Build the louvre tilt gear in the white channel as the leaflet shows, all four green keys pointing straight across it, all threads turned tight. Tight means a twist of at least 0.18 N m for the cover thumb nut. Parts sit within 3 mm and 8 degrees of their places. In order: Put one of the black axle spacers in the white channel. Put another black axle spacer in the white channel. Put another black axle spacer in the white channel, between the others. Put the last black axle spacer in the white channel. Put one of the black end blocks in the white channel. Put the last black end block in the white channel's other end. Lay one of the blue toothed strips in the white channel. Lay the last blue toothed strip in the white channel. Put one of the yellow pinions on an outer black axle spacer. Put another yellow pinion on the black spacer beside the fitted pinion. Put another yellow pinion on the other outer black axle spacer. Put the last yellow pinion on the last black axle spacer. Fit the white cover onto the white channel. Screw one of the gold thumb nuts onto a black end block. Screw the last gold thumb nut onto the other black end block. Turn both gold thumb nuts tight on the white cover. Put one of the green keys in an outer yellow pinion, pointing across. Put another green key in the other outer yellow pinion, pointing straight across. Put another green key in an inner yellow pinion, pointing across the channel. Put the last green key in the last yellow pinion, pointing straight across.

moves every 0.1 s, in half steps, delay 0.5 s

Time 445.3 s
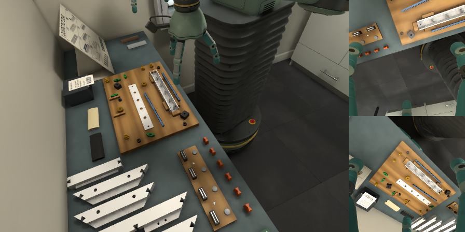C550 R463566460500600500557500418142t500418647i571541647m429541647e444528524 L501579370500600500443500582142t500582647i571459647m429459647e570532356

R501498502 L501498502
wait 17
R503496503500498500500t500501500i499500500m501500500 Lt500499500i499501500m501501500
R505494509500490500500t500509500i492496500m508496500 Lt500491500i492505500m508505500
R508490516500480500500t500512500i490494500m510494500 Lt500488500i490506500m510506500
R513492529500464500500t500511500i491494500m509494500 Lt500489500i490505500m510505500
R519496538500448500500t500508499i491495499m509495499 L503496503t500492500i491505500m509505500
R523508549500432500500t500506500i491495500m509495500 Lt500494500i490505500m510505500
R526520557498420501500t500505500i491495500m509495500 Lt500495500i490506500m510506500
R528534562500412500500t500506500i490494500m510494500 Lt500495500i491506500m509506500
R531550563500410500500t500507500i490494500m510494500 Lt500493500i490506500m510506500
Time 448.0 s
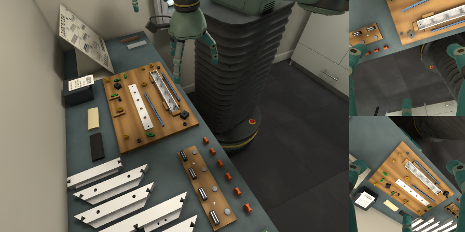C550 R463565461500600500561500421132t500426647i564537647m436537647e444528525 L501580370500600500443500582132t500574647i564463647m436463647e570532356

R531570563500410500500t500508500i490494500m510494500 L501498502t500492500i490506500m510506500
R529588560500416500500t500508500i490494498m510494498 Lt500492500i490506499m510506499
R524600551500430500500t500508500i490494494m510494494 Lt500492500i490506494m510506494
R519602538500446500500t500508500i490494490m510494490 Lt500492500i489506490m511506490
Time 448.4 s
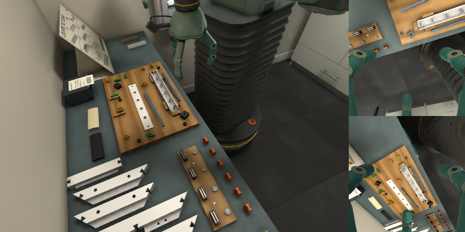C550 R466566467500600500583500445109t500435647i553531647m447531647e444527531 L502579370500600500443500582108t500565647i552469647m448469647e570532356

R514594525500466500500t500508500i489493488m511493488 Lt500492499i489506487m511506487
R510582515500478500500t500511494i490494491m510494491 Lt500489495i490505491m510505491
R505564509t500512491i490495495m510495495 Lt500488491i491505495m509505495
R504548505t500511489i491495499m509495499 Lt500488489i491505499m509505499
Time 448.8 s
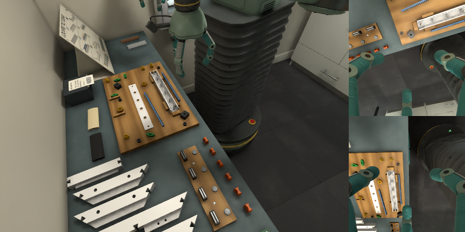C550 R470577477500600500600500491085t500444647i541524646m459524646e443533540 L501579370500600500443500582085t500556647i541477647m459477647e570532356

R503528503t500512491i495497500m505497500 Lt500487490i495503499m505503499
Rt500510494i496497500m504497500 Lt500490494i495503500m505503500
R501504502500500500500t500508497i497498499m503498499 Lt500493498
Rt500505499i498499500m502499500 Lt500495499
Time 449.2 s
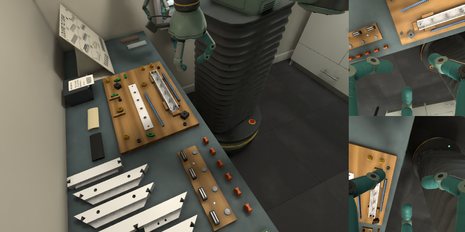C550 R473592482500600500599500515056t500455646i527515634m473515634e442542544 L501579370500600500443500582056t500545646i527484634m473484634e570532356

Rt500504500 Lt500495500
Rt500506500 Lt500494500
Rt500504499i497498498m503498498 Lt500496499i497502498m503502498
Rt500503500i499500500m501500500 Lt500498500i500501500m500501500
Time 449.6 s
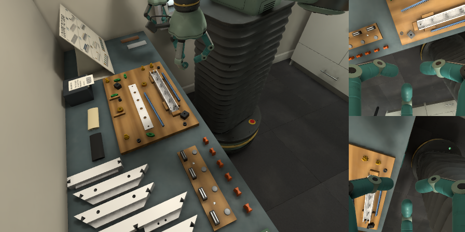C550 R473599482500600500598500518034t500471633i520511633m480511633e442546545 L501579370500600500443500582033t500529633i519489633m481489633e570532356

R503496501t500502499i495498498m505498498 L503496503i501500500m499500500
R504494500t500500501i501501501m499501501 Li501499501m499499501
hold
hold
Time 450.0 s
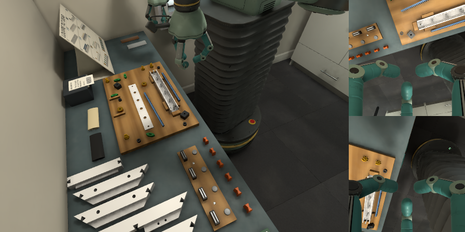C550 R473599482500600500598500518028t500476633i518510633m482510633e442546545 L501579370500600500443500582027t500523633i517490633m483490633e570532356

L503496501
hold
hold
hold
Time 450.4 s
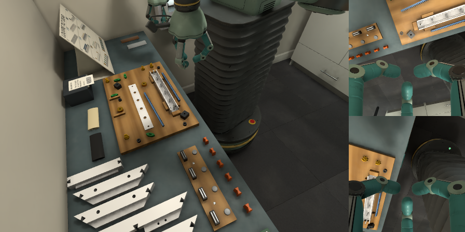C550 R473599482500600500598500518021t500480632i515509632m485509632e442546545 L501579370500600500443500582024t500520633i517490633m483490633e570532356

L503498503500498500500
L504500505500494500500
L507502506498488501500
L508504510498482501500
L509506512498478501500e500500500
L510508515498472501500
L513508517498468501500
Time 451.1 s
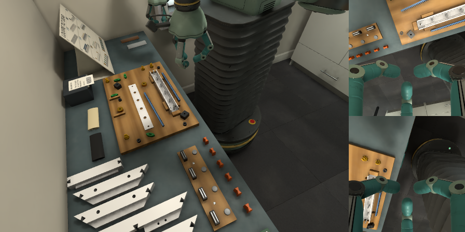C550 R473598482500600500598500518024t500480633i517510633m483510633e442546544 L502579370500600500442500582024t500520633i517490633m483490633e570532356

L514510520498462501500e504502499
L517512523498456501500e504502499
L520514524498452501500e506502498
L521516528498448501500e507504497
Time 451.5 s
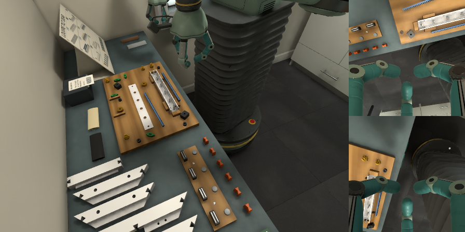C550 R473598482500600500598500518024t500480633i517510633m483510633e442546544 L502580371500600499437500578024t500520633i517490633m483490633e570532356

L524518529499444503500e507506497
L525520531499442503500e507506497
L527520532499438503500e509506496
L530520534501436502500e507506497
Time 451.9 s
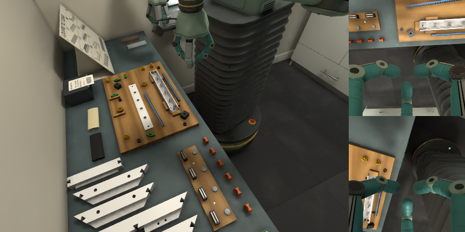C550 R473598482500600500598500518024t500480633i517510633m483510633e442546544 L504582374500600498422501563024t500520633i517490633m483490633e572532356

L531520535501434502500e509510495
L533520537501434502500e507506497
L533520537501434502500e509506496
L536520538501434502500e509506496
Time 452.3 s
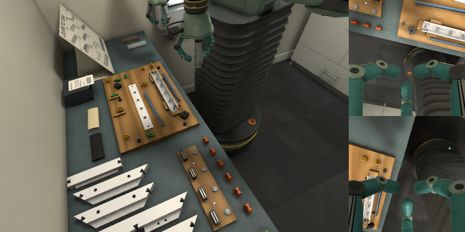C550 R473599482500600500598500518024t500480633i517510633m483510633e442546544 L507585378500600497407501537024t500520633i517490633m483490633e573533355

L538520537501434502500e511506496
L538520537501436502500e511506496
L539520534503436501500e513508495
L536518533503438501500e509508496
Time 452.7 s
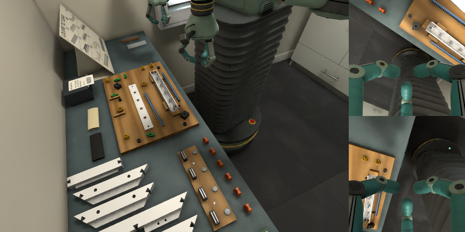C550 R473598482500600500598500518024t500480633i517510633m483510633e442546544 L512589383500600497400500503024t500520633i517490633m483490633e575534354

L536516533503442501500e509506496
L535516531503446501500e509508496
L535514530503450501500e508504499
L533512526502454499500e507506497
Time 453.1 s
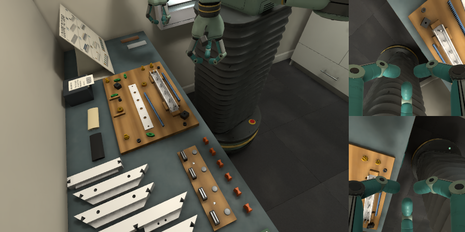C550 R473598482500600500598500518024t500480633i517510633m483510633e442546544 L517592389499600497406498467024t500520633i517490633m483490633e577535354

L531510525502458499500e506504498
L526508522502462499500e504502499
R501498502 L522508519502468499500e504502499
L519506516502474499500e504502499
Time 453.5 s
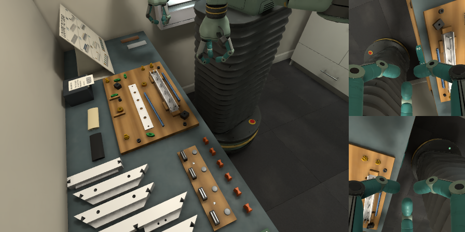C550 R473598482500600500598500518024t500480633i517510633m483510633e442546544 L523595394499600498421498439024t500520633i517490633m483490633e579536353

L516504513502480499500
L512502508502486499500
L508500505
L505498502500496500500
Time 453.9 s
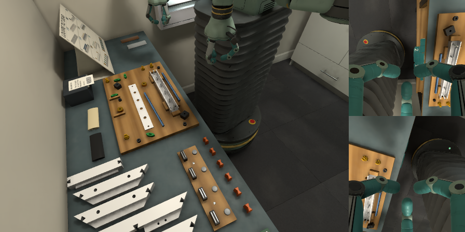C550 R473598482500600500598500518024t500480633i517510633m483510633e442546544 L528598398500600499438499421024t500520633i517490633m483490633e581536353

hold
hold
hold
B501502499
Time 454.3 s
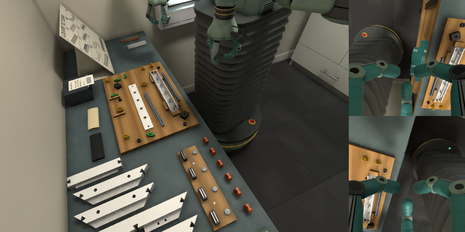C550 R473598482500600500598500518024t500480633i517510633m483510633e442546545 L530599400500600500449500414024t500520633i517490633m483490633e581536353

B506510494
B512522486
B519533479
B524543474
L503502492 B529550469
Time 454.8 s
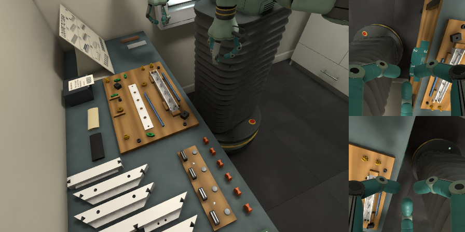C550 R473598482500600500598500518024t500480633i517510633m483510633e442546545 L530599400500600500450500413024t500520633i517490633m483490633e582536353

B531553466
B532553466
B530551468
B527547471
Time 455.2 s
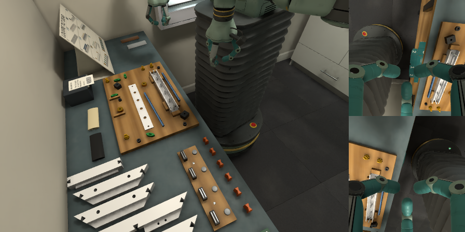C550 R473599478500600499599500514024t500480633i517510633m483510633e445546540 L528598394500600499447500415024t500520633i517490633m483490633e578537343

B522539475
B517529481
B510518489
hold
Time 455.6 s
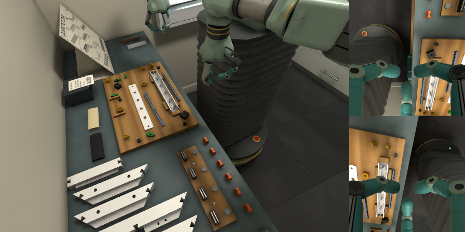C550 R474598460500600500600500504024t500480633i517510633m483510633e451546526 L520599371500600500439500421024t500520633i517490633m483490633e565537318

hold
hold
hold
hold
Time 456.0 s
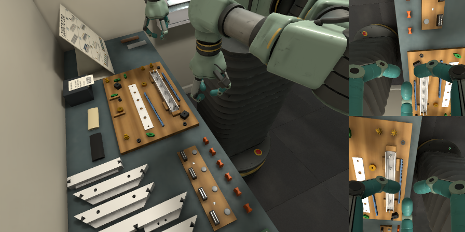C550 R474598447500600501600500497024t500480633i517510633m483510633e456546516 L513599355500600500433500426024t500520633i517490633m483490633e553536299

hold
hold
hold
hold
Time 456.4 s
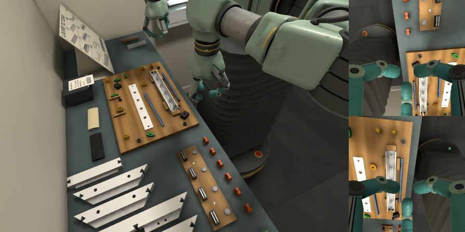C550 R474598447500600500600500496024t500480633i517510633m483510633e457546515 L512599355500600500433500426024t500520633i517490633m483490633e552536297

R496496512500494500500
R488496519500488500500
R476510533500480500500
R471530541500474500500
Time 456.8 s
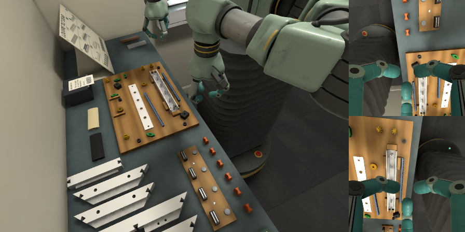C550 R473599447500600500600500496024t500480633i517510633m483510633e456546514 L512599354500600500433500426024t500520633i517490633m483490633e552537297

R467560547500470500500
R468586546500470500500
R473606540500474500500
R478618532499480503500
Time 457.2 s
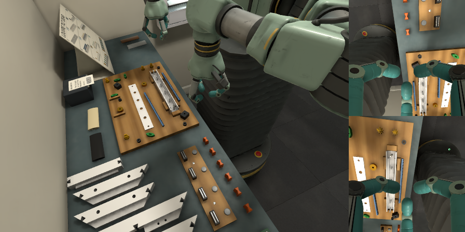C550 R473598448500600500600500499024t500480633i517510633m483510633e457546516 L512599355500600500433500426024t500520633i517490633m483490633e552537297

R485616523499486503500
R491608516499490503500
R497594510
R500578506
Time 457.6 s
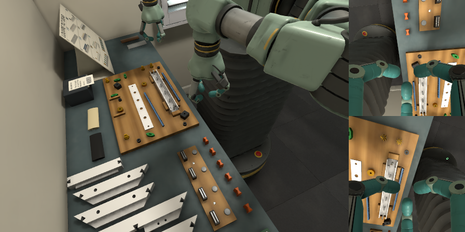C550 R467606455500600500599500514024t500480633i517510633m483510633e461550524 L512599355500600500433500426024t500520633i517490633m483490633e552537297

R501560504
R503544501500500500500
R503526501
hold
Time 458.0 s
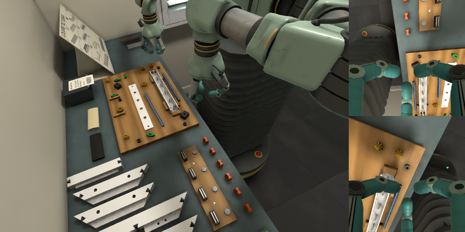C550 R464625459500600500597500523024t500480633i517510633m483510633e463559529 L512599355500600500433500426024t500520633i517490633m483490633e552537297

hold
hold
R500498500
hold
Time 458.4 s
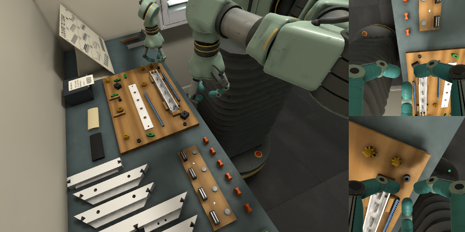C550 R464636459500600500597500524024t500480633i517510633m483510633e464565529 L512599355500600500433500426024t500520633i517490633m483490633e552537297

R502500499
R502510499
R499520498
R499530498
R500532500
R502528499
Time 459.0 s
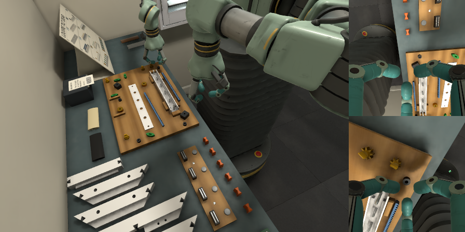C550 R464638460500600500597500524024t500480633i517510633m483510633e464566529 L512599355500600500433500426024t500520633i517490633m483490633e552537297

R502522499
R502514499
R503510501
hold
